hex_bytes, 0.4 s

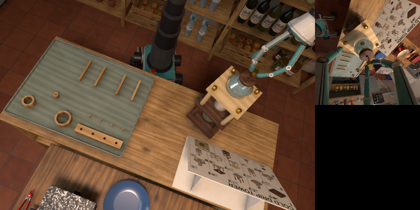R 412 587 396, -40 87 -29, -29 -42 -86, 72, tips 0 -94 199, 12 15 200, -13 5 203. Base. Camera 1037, 13 91 39, 99 -15 0

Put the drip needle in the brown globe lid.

80E7EC7F980F75E7A3ABF800800800800800800800800800800800800
